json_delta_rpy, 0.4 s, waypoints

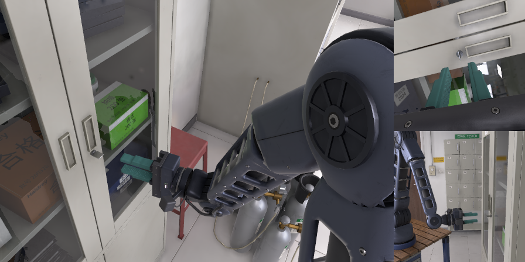R 711 27 1129, 67 74 0, 2 -2 100, 27. Camera 220 126 1690, 65 -36 -67, -41 -91 9

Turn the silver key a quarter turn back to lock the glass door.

{"arm": {"position": {"x": -20.4, "y": -22.6, "z": -0.2}, "rotation": {"roll": 0.2, "pitch": 0.0, "yaw": 0.2}}}
